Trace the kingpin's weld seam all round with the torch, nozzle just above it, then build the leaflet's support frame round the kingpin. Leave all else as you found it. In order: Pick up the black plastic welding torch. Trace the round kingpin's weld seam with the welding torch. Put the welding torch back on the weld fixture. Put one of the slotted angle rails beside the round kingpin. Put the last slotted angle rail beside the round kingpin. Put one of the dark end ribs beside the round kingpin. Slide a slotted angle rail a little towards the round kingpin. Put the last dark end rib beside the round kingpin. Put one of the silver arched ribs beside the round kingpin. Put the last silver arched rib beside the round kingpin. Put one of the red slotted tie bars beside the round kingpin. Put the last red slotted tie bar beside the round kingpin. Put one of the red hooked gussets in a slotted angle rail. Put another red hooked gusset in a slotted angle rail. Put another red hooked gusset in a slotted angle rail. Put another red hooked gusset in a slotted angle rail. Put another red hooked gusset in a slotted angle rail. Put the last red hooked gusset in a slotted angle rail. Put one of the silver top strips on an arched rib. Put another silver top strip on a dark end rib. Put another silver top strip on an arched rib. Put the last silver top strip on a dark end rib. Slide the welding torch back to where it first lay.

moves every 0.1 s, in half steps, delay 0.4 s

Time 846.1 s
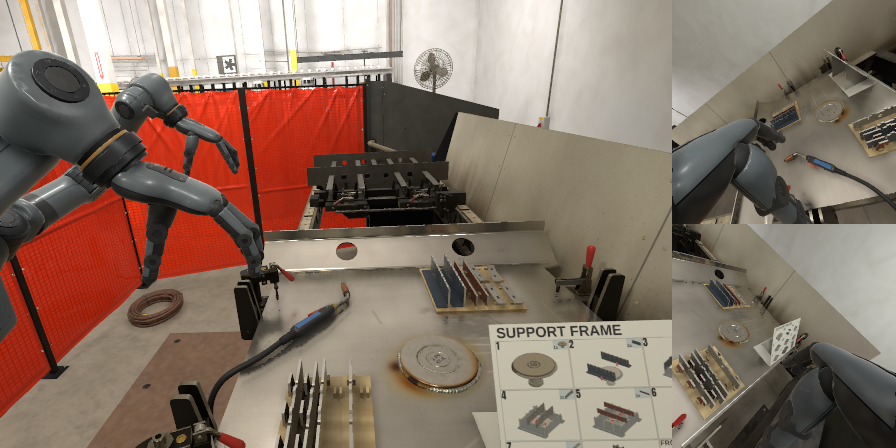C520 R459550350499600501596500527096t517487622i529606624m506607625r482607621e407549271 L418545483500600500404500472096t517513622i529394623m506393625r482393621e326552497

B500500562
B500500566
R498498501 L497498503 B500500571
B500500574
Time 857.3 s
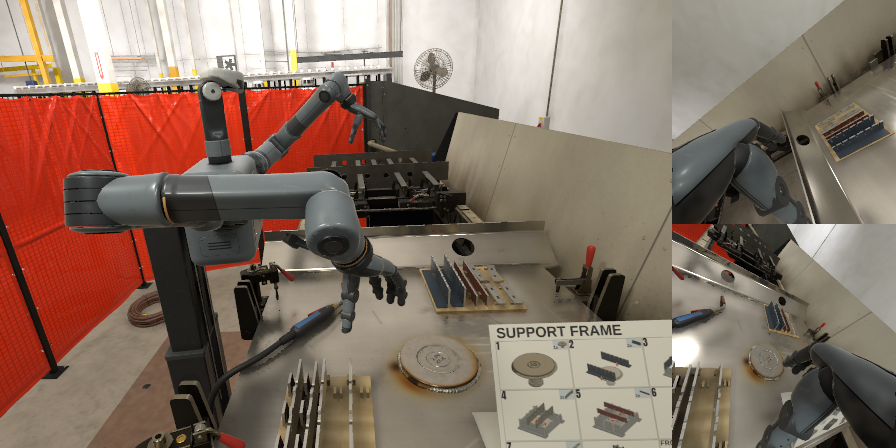C520 R510594390500600500564500577096t517487622i529606623m506607625r482607621e411537381 L528545597500600500401499488096t517513622i529394623m506393625r482393621e439552625

B478502430
B476502423
R496498501 L498500501 B474502419
B473502416
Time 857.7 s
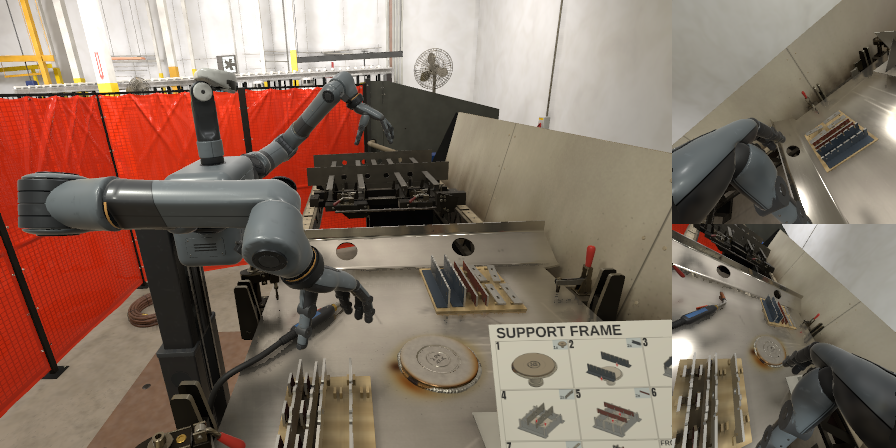C520 R490594378500600500573500568096t517487622i529606623m506607625r482607621e391537382 L533545581499600500400499500096t517513622i529394623m506393625r482393621e448552620

L497498500 B473503414
B473503413
B474503416
B475503422
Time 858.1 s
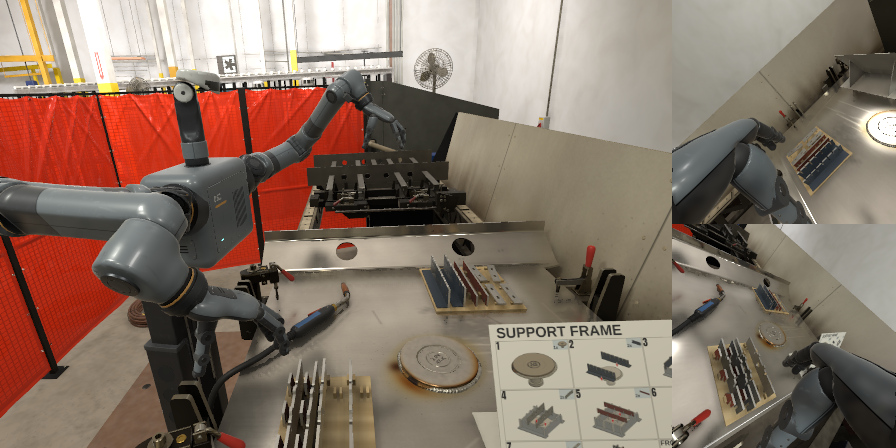C520 R454594363500600500586500552096t517487622i529606623m506607625r482607621e358537388 L538546553499600500402499521096t517513622i529394623m506393625r482393621e463552609

B476503427
B478502434
L501500504 B480502442
R504500502 B483502451
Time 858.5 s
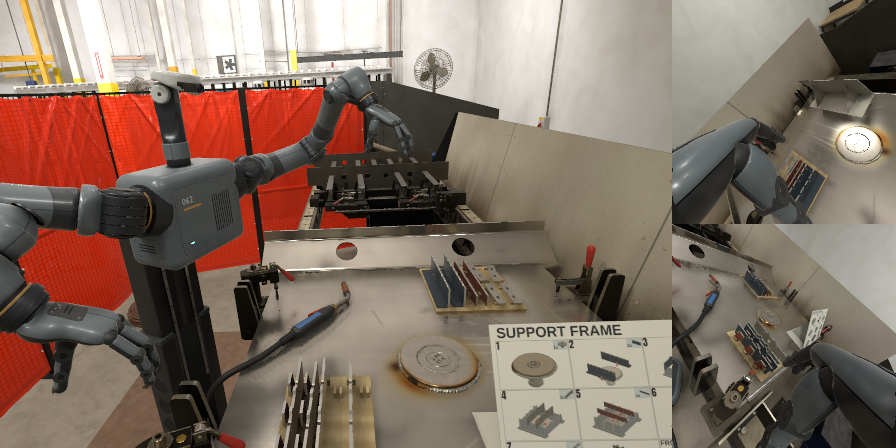C520 R407594356500600500596500529096t517487622i529606623m506607625r482607621e321537404 L536545519500600500410500544096t517513622i529394623m506393625r482393621e478552592

B485502457
B489501467
R497494518 L498502525 B493501480
L496500529 B496501491
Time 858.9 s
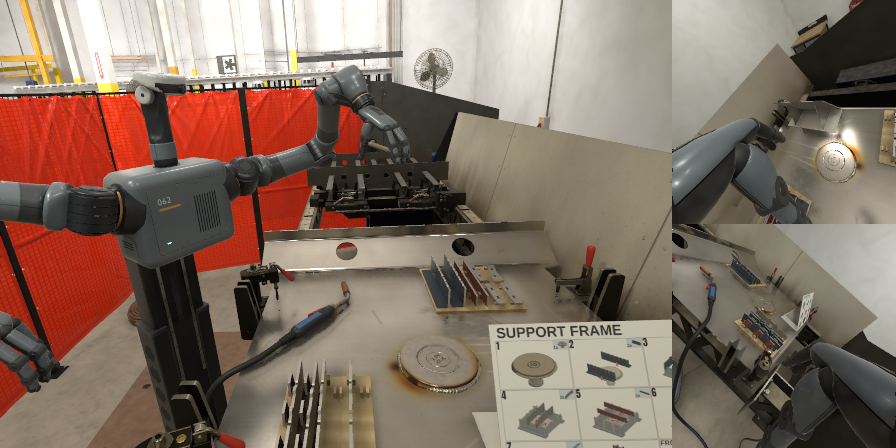C520 R370594359500600500600500509096t517487622i529606623m506607625r482607621e294537423 L528545493500600500421500561096t517513622i529394623m506393625r482393621e486552576

R499496511 L495502519 B499501501
B500501511
R498506494500500500500 L496504498 B501501522
B501501533
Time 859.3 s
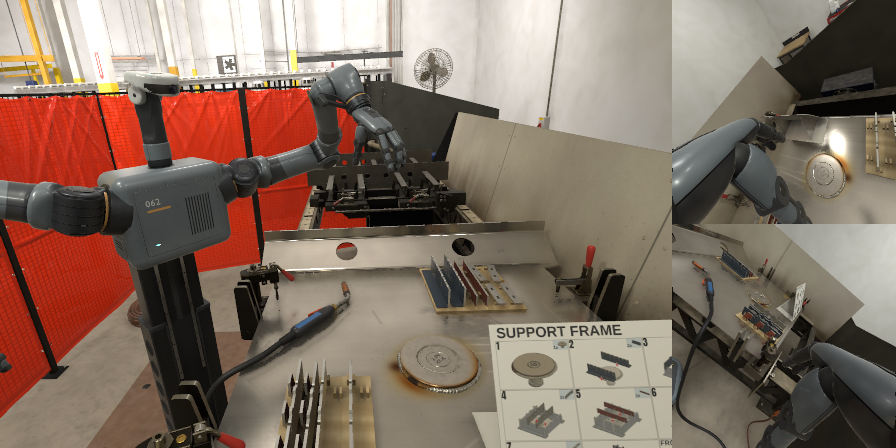C520 R352595362500600501600500499096t517487622i529606623m506607625r482607621e282537438 L523545478500600501428499569096t517513622i529394623m506393625r482393621e487552570

R501500504 L499504514 B501501543
B500501552
L501504520 B499501560
B499501567
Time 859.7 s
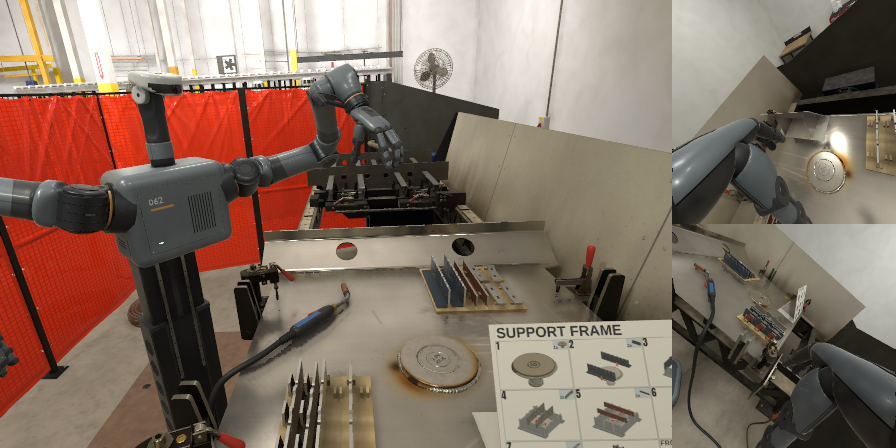C520 R355594363500600500600500501096t517487622i529606623m506607625r482607621e283537436 L523545484500600501426499568096t517513622i529394623m506393625r482393621e485552574

R498502501 B500501572
L497502503 B500501577
B499501579
B499501581
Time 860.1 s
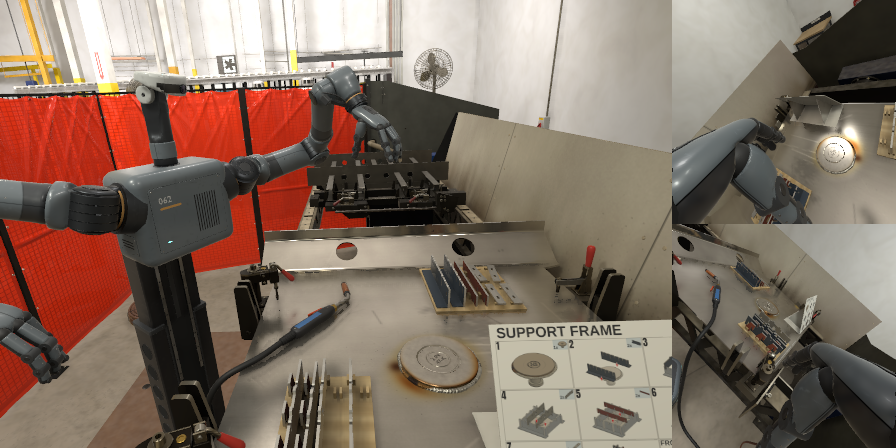C520 R378594362500600500599500516096t517487622i529606623m506607625r482607621e295537424 L526545508500600500417499556096t517513622i529394623m506393625r482393621e474552590

L516506494 B500501581
B500501579
L502500499 B500501575
B499501571
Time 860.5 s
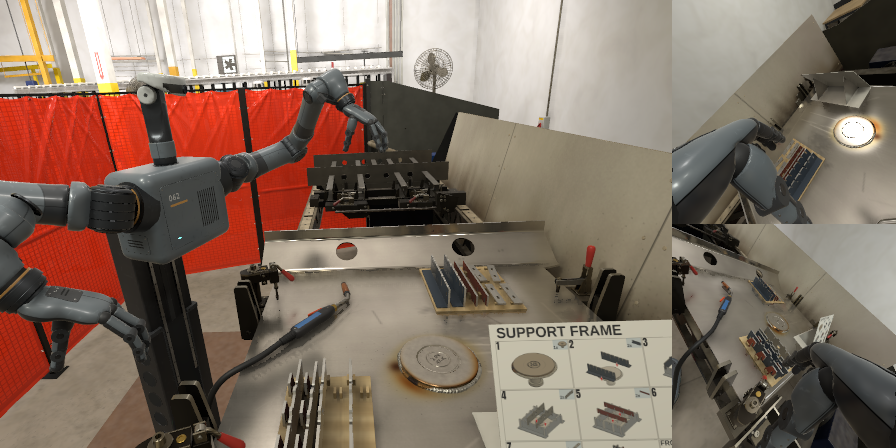C520 R408594368500600500593500538096t517487622i529606623m506607625r482607621e318537407 L520544544500600500407500536096t517513622i529394623m506393625r482393621e455552610

B499501565
B499502558
B499502549
L507502496 B499502539
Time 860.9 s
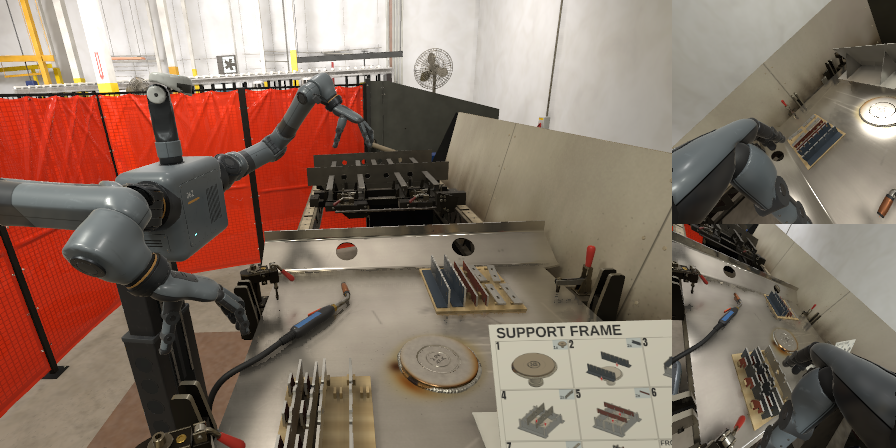C520 R444595381499600500581500558096t517487622i529606623m506607625r482607621e345537397 L512546577499600500401499513096t517513622i529394623m506393625r482393621e431552627

R502502496 B500502529
R497500497 L500500497 B500502519
hold
R495498497 L497498497
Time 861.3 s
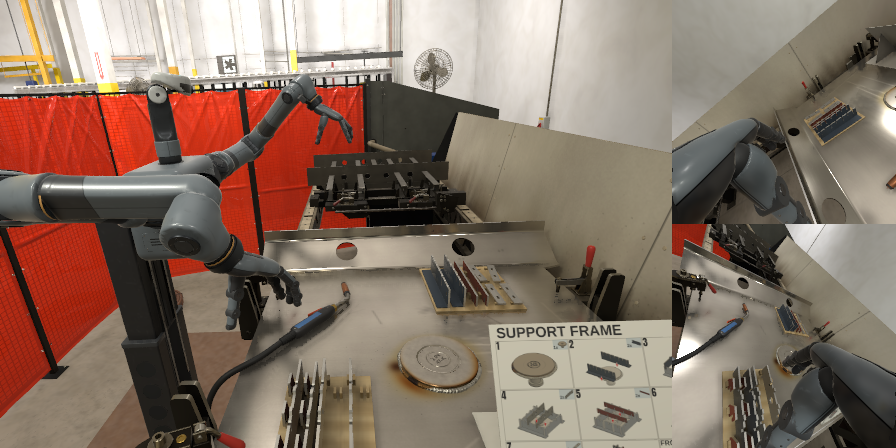C520 R464594396500600500570500572096t517487622i529606623m506607625r482607621e365537394 L496545601500600500400500496096t517513622i529394623m506393625r482393621e409552635

L499498496
hold
hold
hold
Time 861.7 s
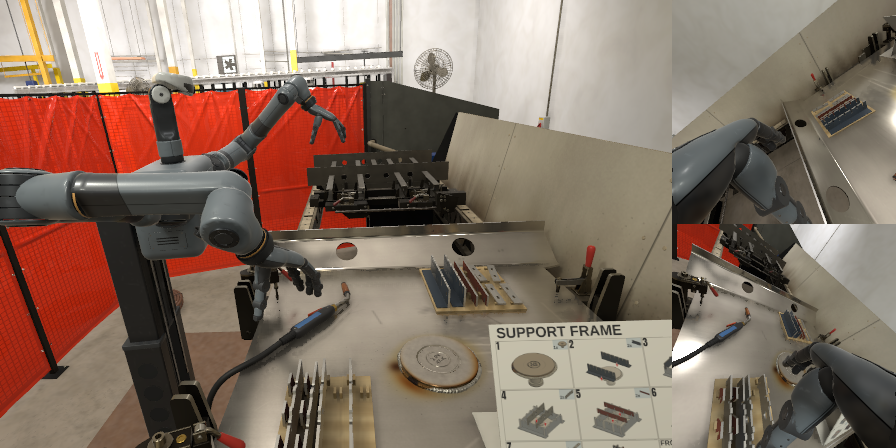C520 R471594402500600500565500576096t517487622i529606623m506607625r482607621e372537394 L491546609500600500401500489096t517513622i529394623m506393625r482393621e402552638

R500500503
hold
hold
hold
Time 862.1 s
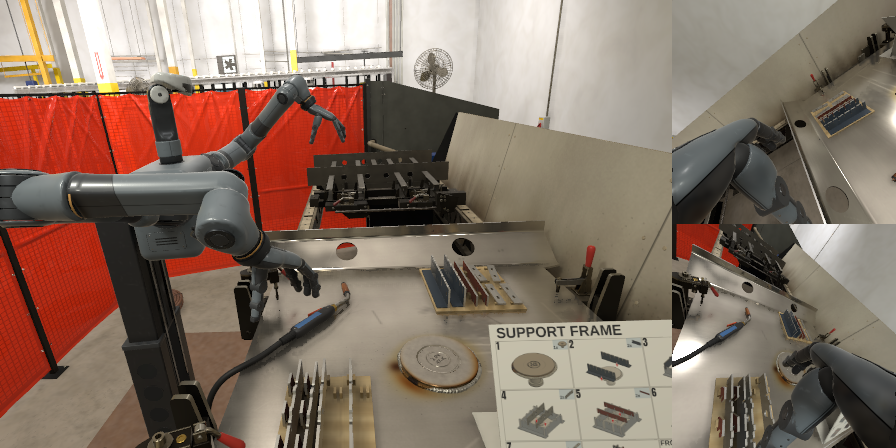C520 R470594401500600500565500576096t517487622i529606623m506607625r482607621e372537394 L491545608500600500401500490096t517513622i529394623m506393625r482393621e402552638

L500508484503502500500t500498501i500502501m500502500r500502500 B500500500
L498518470503506500500t500493502i499507501m500508500r501508500
L497528453504510502500t500489501i499511501m500512500r501512500
L495536439506512500500t500489501i499512500m500512500r501512500
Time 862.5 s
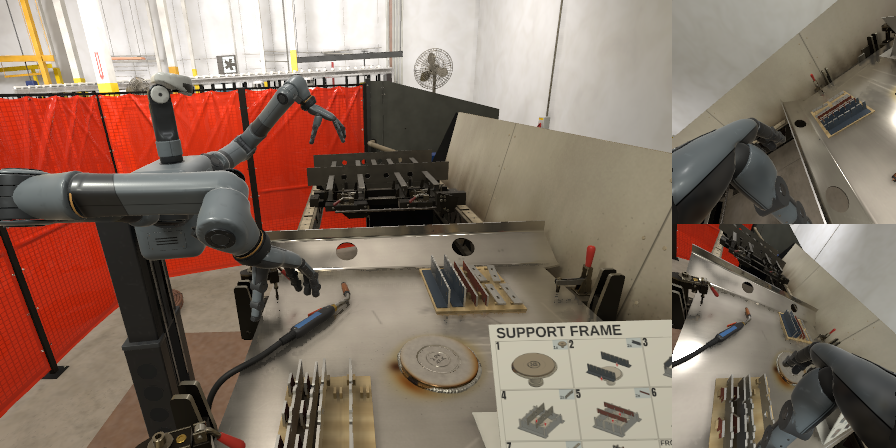C520 R470594401500600500565500576096t517487622i529606623m506607625r482607621e372537394 L491545608500600500401500490096t517513622i529394623m506393625r482393621e402552638

L495544423508516501500t500488500i499512500m500512500r501512500
L495550413508518501500t500488500i499512500m500512500r501512500
L495552407508518501500t500488500i499512500m500512500r501512500
L495554407508518501500t500488500i499512500m500512500r501512500
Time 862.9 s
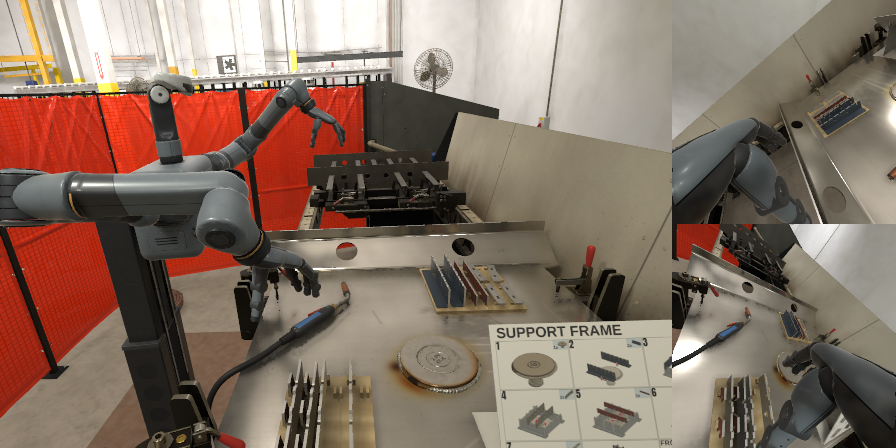C520 R470594401500600500565500576096t517487622i529606623m506607625r482607621e371537394 L490549602499600502400499493089t517506624i528402625m506400625r483401621e403554637

L495556407508518501500t500489500i499512500m500512500r501512500
L492556407508518501500t500490500i499507500m500511500r501510500
L494554409510520499500t500492500i500505500m500505500r500505500
L494554406510520499500t500498500i500503500m500504500r500503500
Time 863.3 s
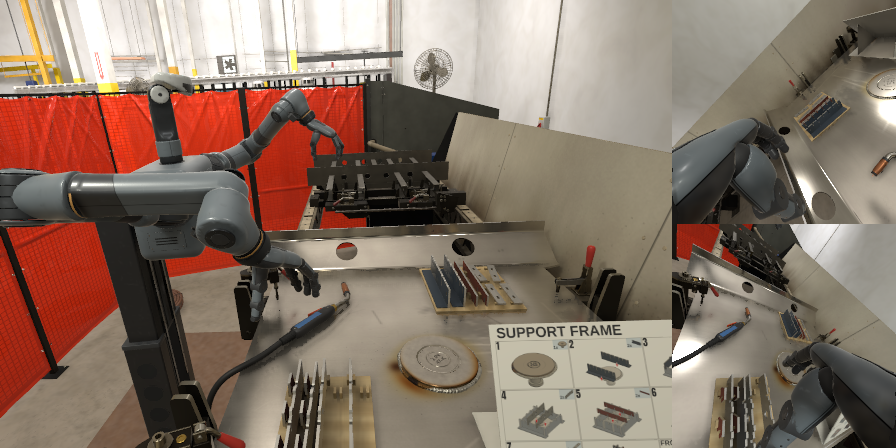C520 R470594401500600500565500576096t517487622i529606623m506607625r482607621e372537394 L490559585499600509400499506059t517492624i527417625m506415625r484416621e409557636

L494554406510518502500t500497500
L494554406510518502500t500496499i500503499m500503499
L494554409508520501500t500498500i500501500m500501500
L492556407508520501500
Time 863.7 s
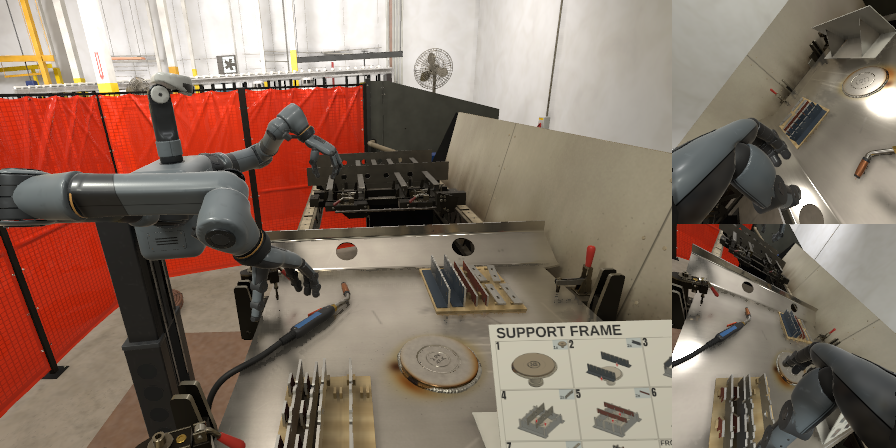C520 R470594401500600500565500576096t517487622i529606623m506607625r482607621e371537394 L489571565501599516402497519035t517480624i526428625m506428625r485428621e420562631

L494556409508518501500m500499500
L494554409510518499500e552514438
L494554409510520499500e548510433
L494556409508520501500e544512429
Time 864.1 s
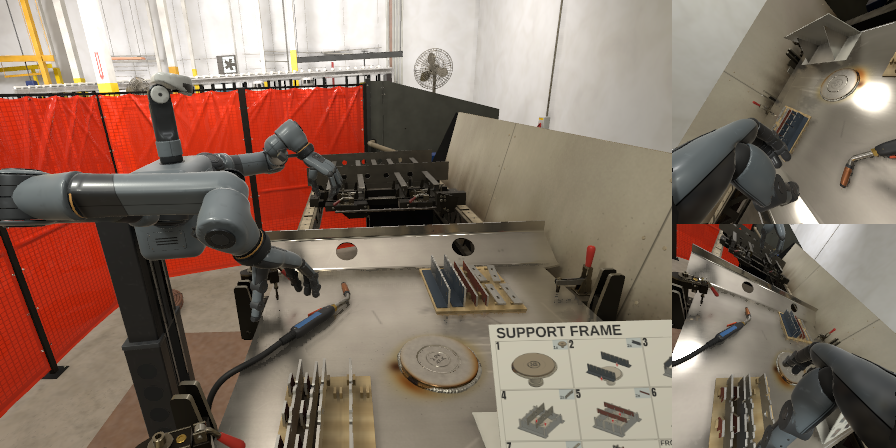C520 R470594401500600500565500576096t517487622i529606623m506607625r482607621e371537394 L489582545502597524406494532028t517476623i526431624m506431624r485429621e435566622

L495562413508522501500e537514429
L495566420511524501500
L496574430511524501500
L500582445508520501500
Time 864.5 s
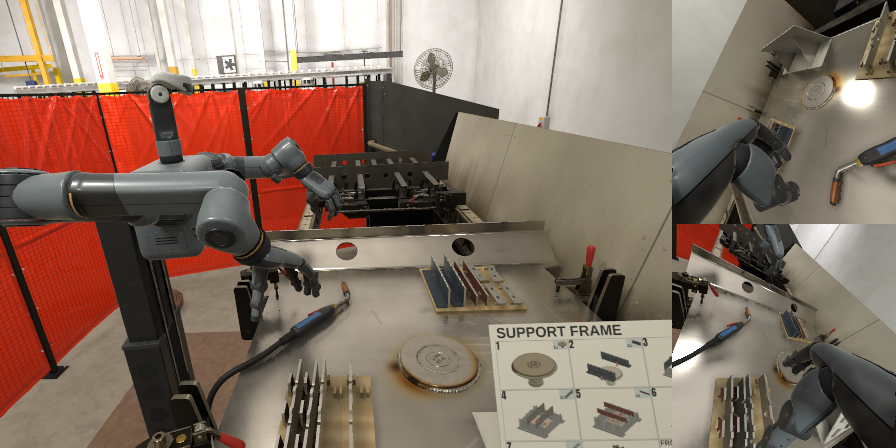C520 R470594401500600500565500576096t517487622i529606623m506607625r482607621e371537394 L488594525505595531411491544030t517477624i526430625m506430624r485429621e446569608

L504590465504512499500
L506596482
L508600501e488540502
L511600517e484534516
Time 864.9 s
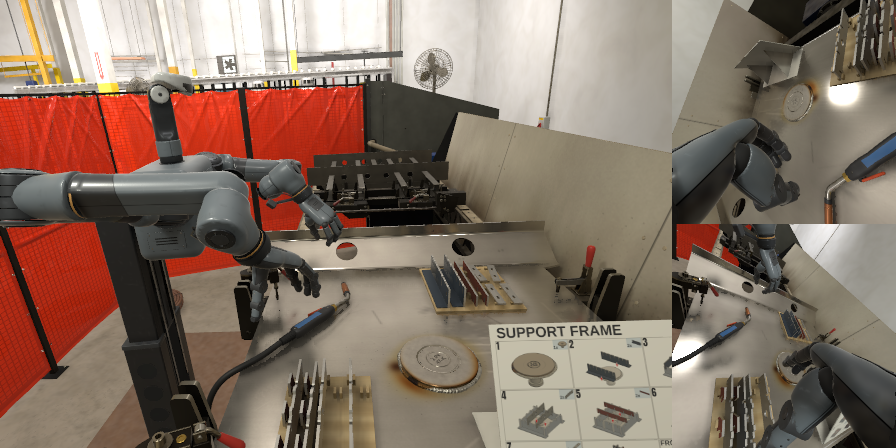C520 R470594401500600500565500576096t517487622i529606623m506607625r482607621e371537394 L487608508510592538419485557030t517477624i526430625m506430624r485429621e454573594

L513596531
L511590535498500501500
L510580533
L509568532
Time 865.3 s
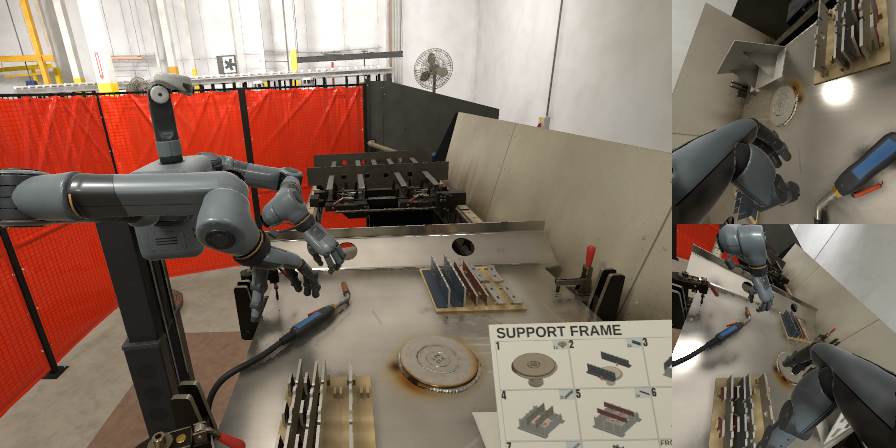C520 R470594401500600500565500576096t517487622i529606623m506607625r482607621e371537394 L489628503512591540423484561030t517477624i526430625m506430624r485429621e453580589

L507550523
L506534516
L502520509
hold
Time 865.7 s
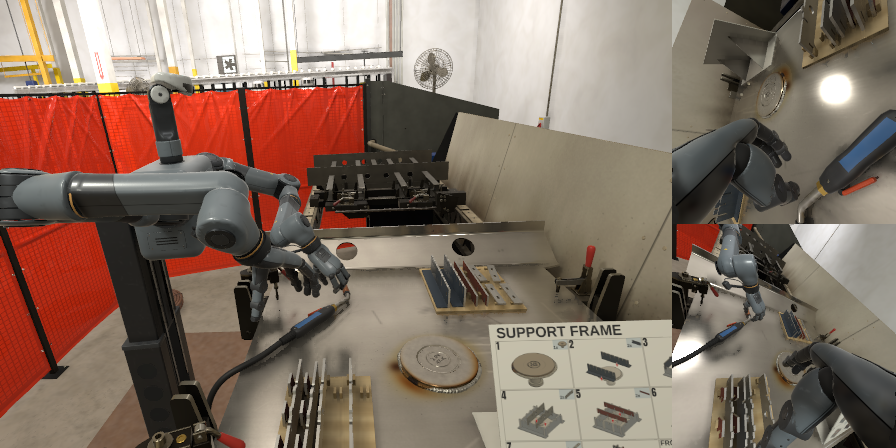C520 R470594401500600500565500576096t517487622i529606623m506607625r482607621e372537394 L491648509511591539422483561030t517477624i526430625m506430624r485429621e449588594

hold
hold
hold
L506510510
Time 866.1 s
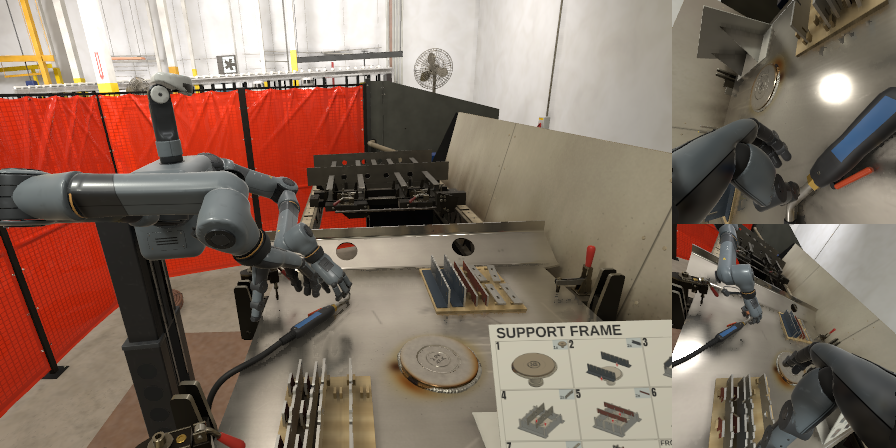C520 R470594401500600500565500576096t517487622i529606623m506607625r482607621e372537394 L492656513512591539423484561030t517477624i526430625m506430624r485429621e447591596

L514524522e495498512
L516538531500498500500e492502515
L517546533
L513550531
L511546525
L505540519
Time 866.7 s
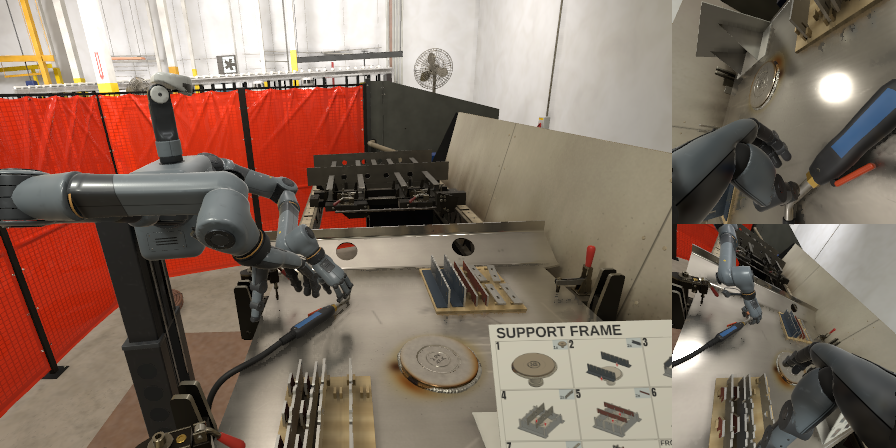C520 R470594401500600500565500576096t517487622i529606623m506607625r482607621e372537394 L494658515512591539422484561030t517477624i526430625m506430624r485429621e446591597

L503532513
L501520507
hold
Li500498501
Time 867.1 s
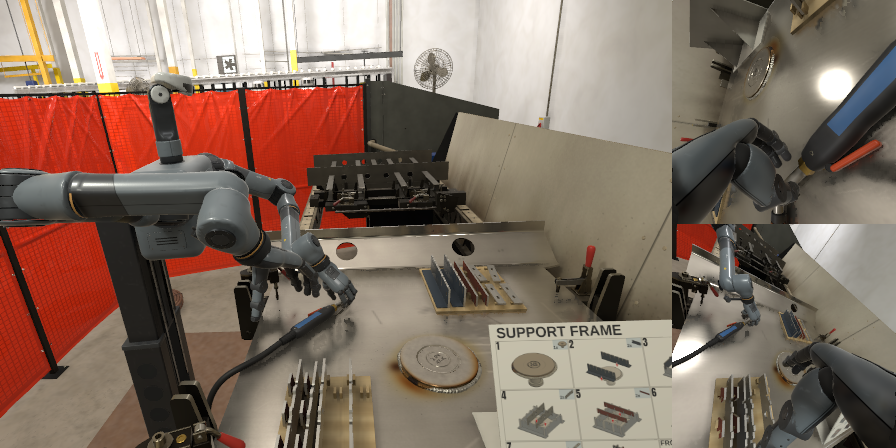C520 R470594401500600500565500576096t517487622i529606623m506607625r482607621e372537394 L496668521511591539422483560030t517477624i526430625m506430624r485429621e443593599

Li500497501
Lt500496500i500501501m500502501r500503500
Lt500494500i500504501m500504501r500505500
Li500504500m500505500r500505500
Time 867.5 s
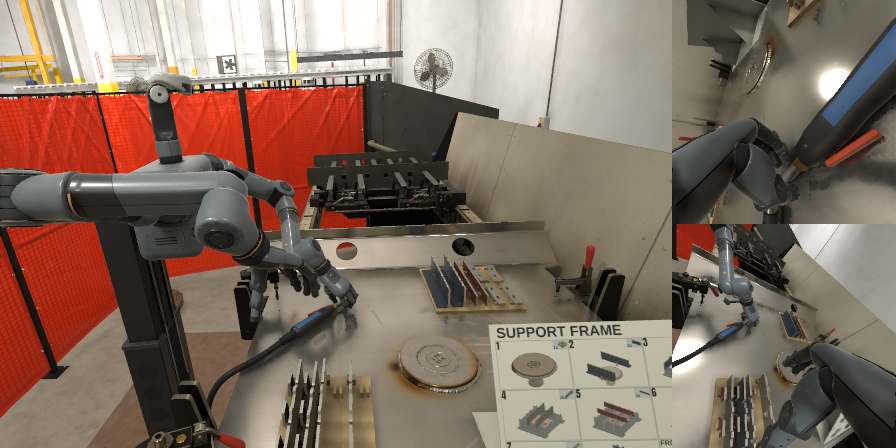C520 R470594401500600500565500576096t517487622i529606623m506607625r482607621e371537394 L497672523512591539422485561029t517477624i525432624m506430624r485429621e442595600

L498510507t499500500i499506500m500506500r500505500
Lt500501500i499506500m500506500r500505500
Lm500505500r500505500
Li500505500m500506500r500505500
Li500505500m500506500r500505500
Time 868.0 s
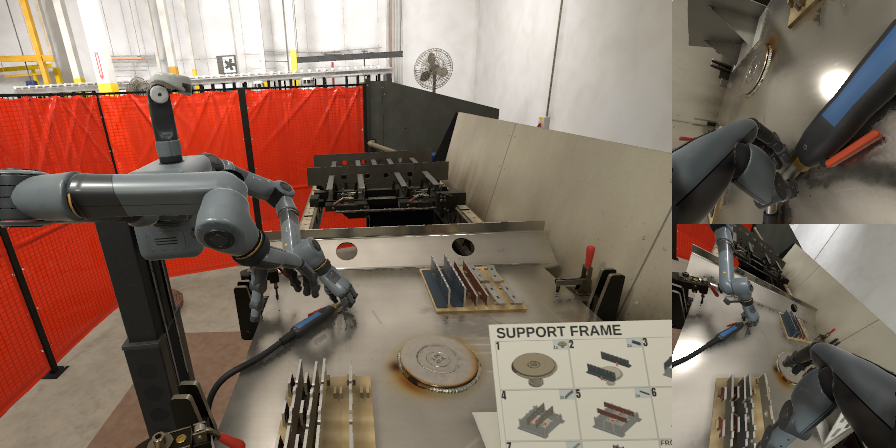C520 R470594401500600500565500576096t517487622i529606623m506607625r482607621e371537394 L497672523512591539422485561022t517473624i525435625m506433625r486434621e442595600

L497506503i500505500m500506500r500505500
Lt500493499i500502499m500502499r501507500
Lt502480495i499507497m500503498
Lt503470490i499512494m500506496
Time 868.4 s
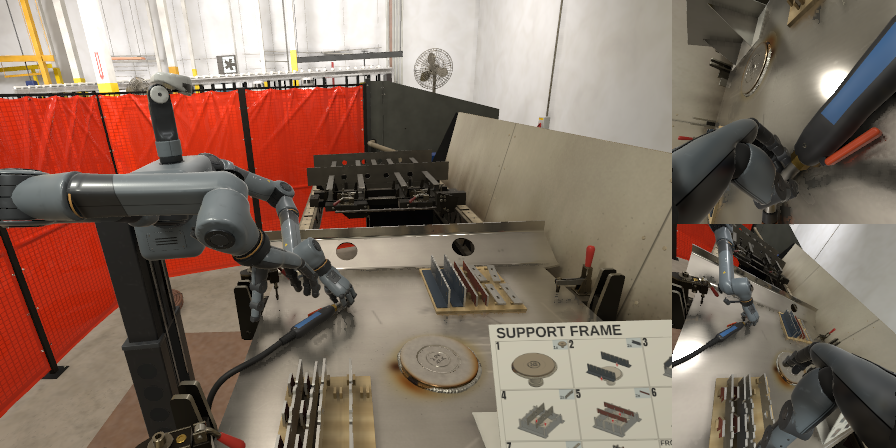C520 R470594401500600500565500576096t517487622i529606623m506607625r482607621e372537394 L497672523512591539422485561016t517474624i524442625m506440625r486439621e442595600

Lt504469488i499515493m500508495r500505498
Lt504469488i499517493m500511495r500506497
hold
Lm500510496
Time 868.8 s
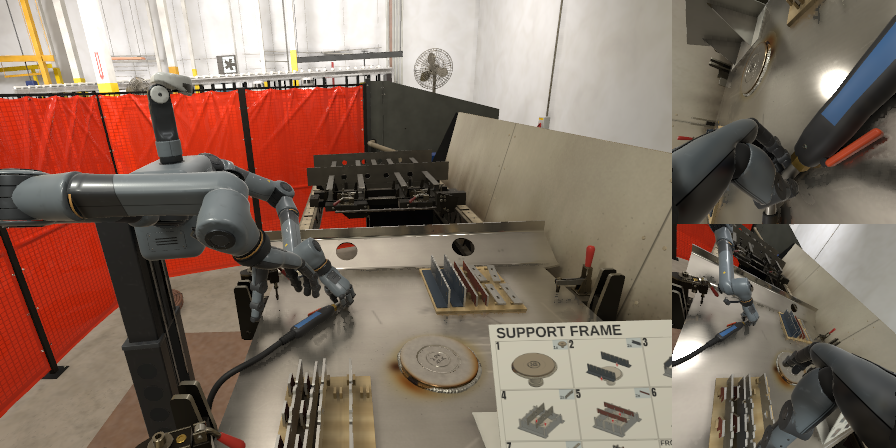C520 R470594401500600500565500576096t517487622i529606623m506607625r482607621e372537394 L497672523512591539422484560012t517473624i524445624m506443625r487447621e442595600

hold
R500500503t500502501i500498501m500497500r500497500 L498502501
R500508513499494498500t500508502i499492501m500492500r501492500 L507494496
R501516526499490496500t500511501i499489501m500488500r501488500 L518482490500502500500
R502524540500484494500t500510501i499488500m500488500r501488500 L529468481500506500500
R500532552499478493500t500511500i499489500m500488500r501488500 L532460479500506500500e522472486
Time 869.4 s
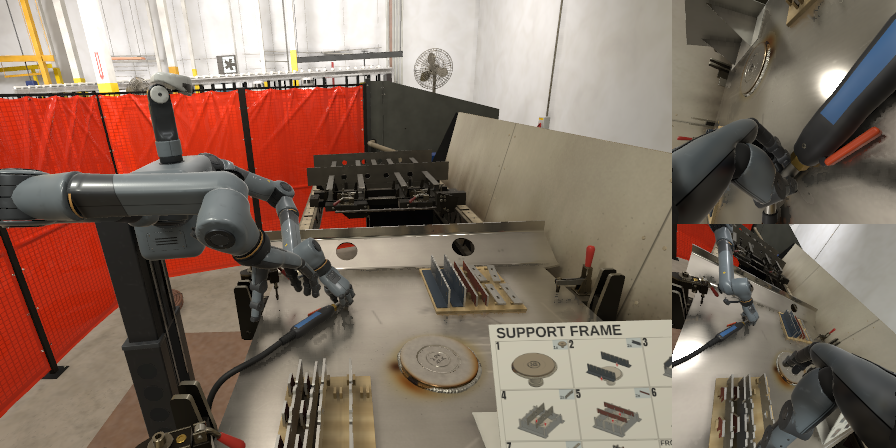C520 R470594401500600500565500576096t517487622i529606623m506607625r482607621e372537394 L497672523512591539422484561010t517471624i524446624m506443625r487447621e442595600

R500540565499474490500t500512500i499490500m500489500r501489500 L532454476500510500500
R501546575498470488500t500508500i500496500m500498500r500495500 L530452470500514500500r500504498
R500550581498466488500t500501500i500499500m500499500r500499500 L526446460499518498500
R499552582498466488500t499500500i500499500m500499500r500498500 L524442451499522498500
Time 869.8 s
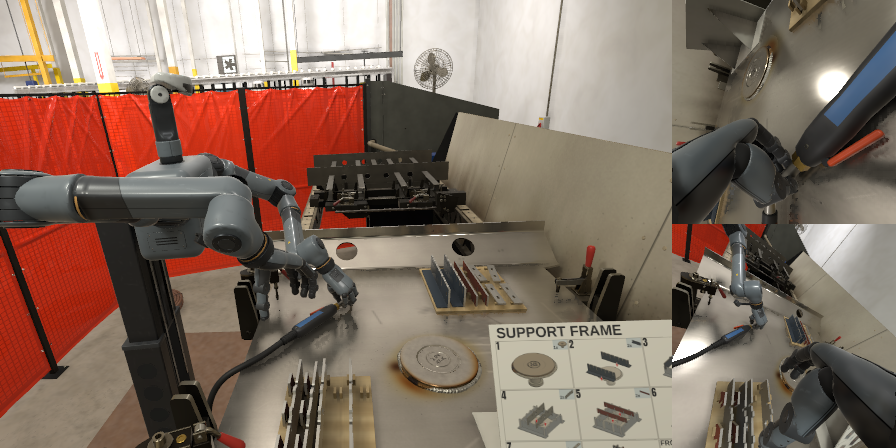C520 R470598408503600500558498581078t517499624i528593625m506594625r483593621e372537394 L501669520513591539424483563011t517472624i524446625m506444625r487447621e444594598

R500552581500466487500t500511500i499493500m500495500r500498500 L522436445498524501500m500508496r500502499
R499552579498466486500t500501500i500498500m500498500 L519436445498524501500
R499552579497466487500t500505500i500497500m500498500 L517440446498524501500
R497552581498466488500t500497500i500502500 L515448453500522500500
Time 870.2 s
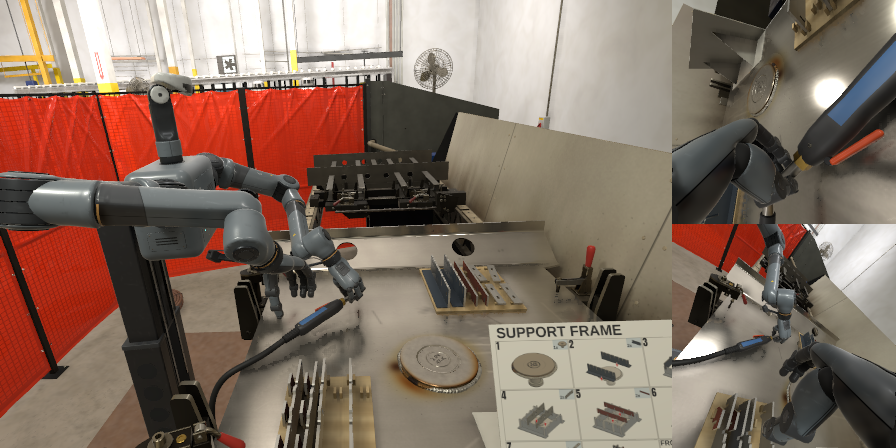C520 R471608424511599500538496593064t517507624i527586625m506588625r484586621e375538393 L506659513518591537433484572011t518472624i524445625m506444624r487448620e448588595

R499550582500466487500 L513456463498518501500t501468487i499518491m500507497r500500501
R502550580500468487500 L509468477498512501500e510476487
R500552581498468488500 L505480488498506501500e506482492
R499550579497466487500
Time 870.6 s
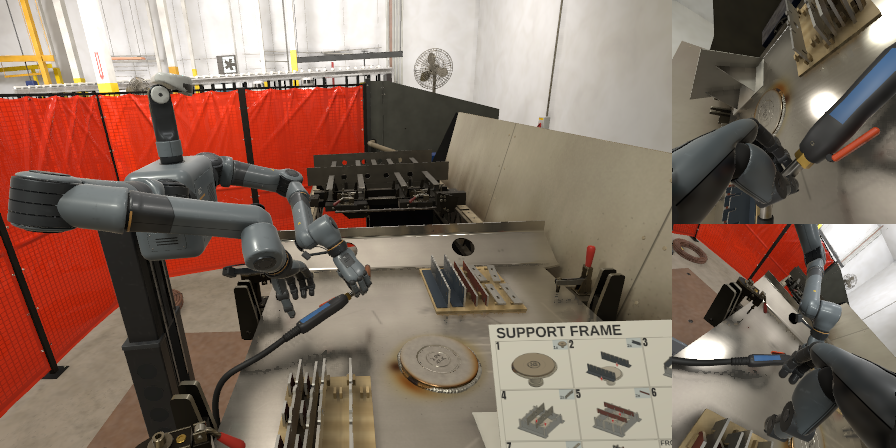C520 R471620441520598502513495599055t517512624i527583625m506585625r484584621e384538390 L511648502525591533447484583010t518472624i524444625m506445624r487449619e453581589

R499550579498466486500
R501548575500470487500
R500542565499474490500 Lt500469488r500502499
R500534552498478491500
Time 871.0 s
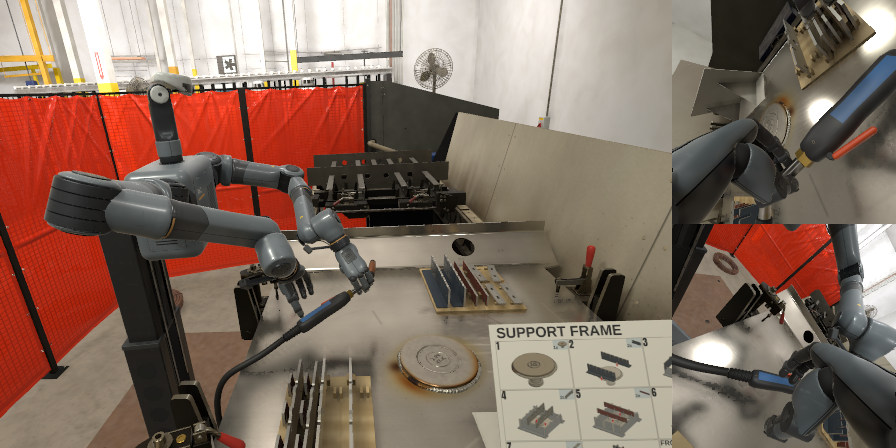C520 R471631458527596507488496599057t517510624i527584625m506584625r484584621e401539389 L512643496527591531454484587010t519471624i524444625m506444624r487447620e456577585

R499526540499482493500e553512516
R500518528499488496500
R500508516500494497500
R498502507
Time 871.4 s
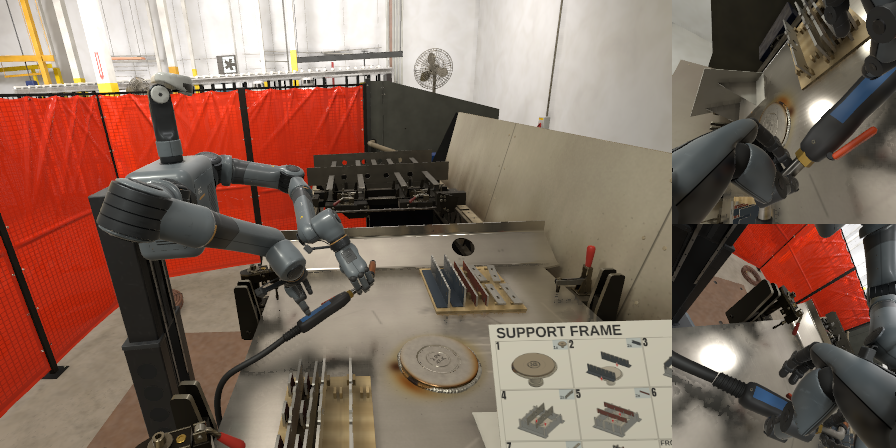C520 R471641473532594513466498594057t517510624i527584625m506584625r484584621e419543390 L512643497527591531454484587010t519471624i524444625m506444624r487447620e456577585

hold
Lt499469488i498520491m500506498r500501500
R500502500
R505512496497496503500
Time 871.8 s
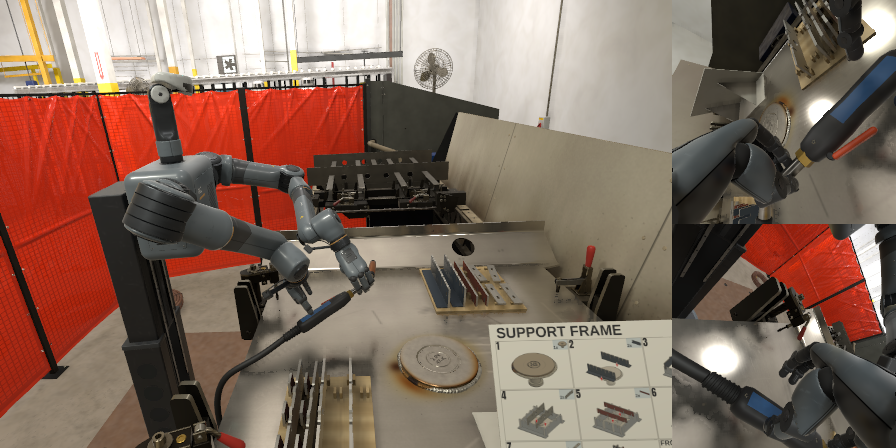C520 R472644479534593516459500591057t517510624i527584625m506584625r484584621e427545393 L512643497527591531454484587010t519471624i524444625m506444624r487447620e456577585

R509526492497492505500
R515540490496490508500
R518552490495490510500
R519556495495492507500
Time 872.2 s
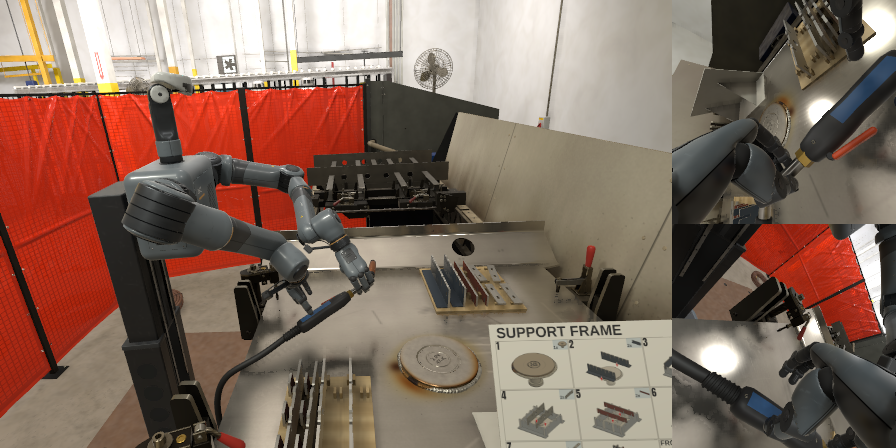C520 R472645478534593516459500591057t517510624i527584625m506584625r484584621e427545393 L512643496527591531454484587010t518471624i524443625m506444624r487447620e456577585

R516554500 Lt498470488
R512550505
R512546508e527528517
R511538507e523522515
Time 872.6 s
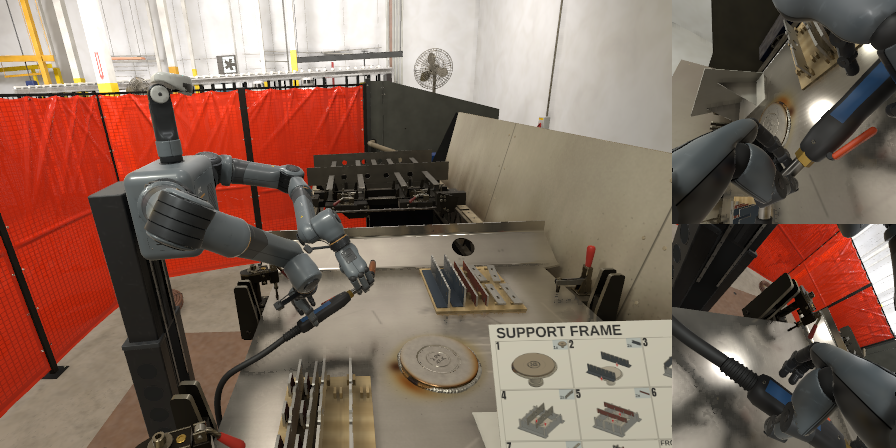C520 R475654476527595515453500588057t517510624i527584625m506584625r484584621e434550396 L512643496527591531454484587010t518471624i524443625m506444624r487447620e456577585

R510528505e519516513
R504516502
hold
hold
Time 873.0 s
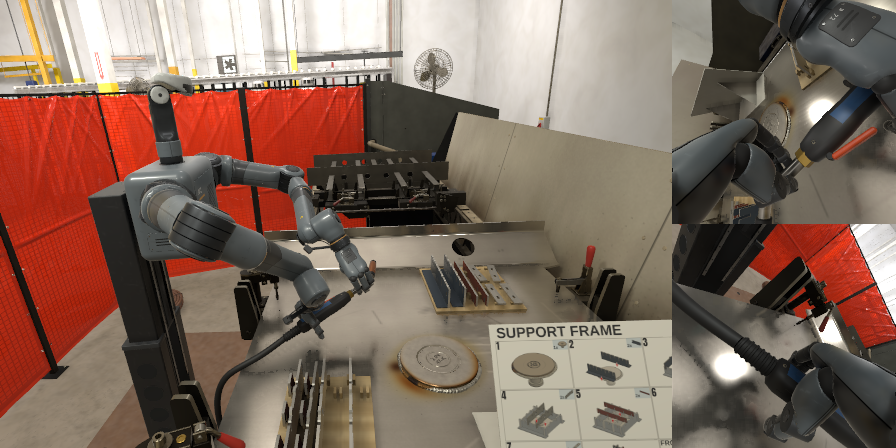C520 R478665477527595514452500588057t517510624i527584625m506584625r484584621e441557399 L512643497527591531454484587010t518471624i524443625m506444624r487447620e456577585

hold
hold
hold
Ri499491500m500492500r501490500
